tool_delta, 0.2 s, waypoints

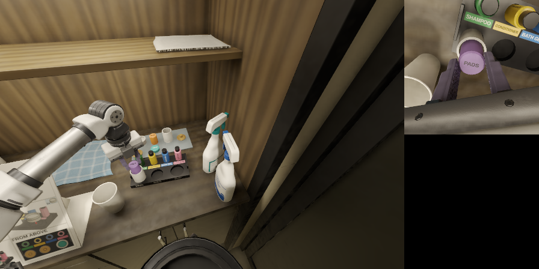R -261 453 344, 0 100 1, 74 -1 68, 35. Base. Camera 648, 0 67 74, 100 0 0

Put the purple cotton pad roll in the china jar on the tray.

R500500506500500500498
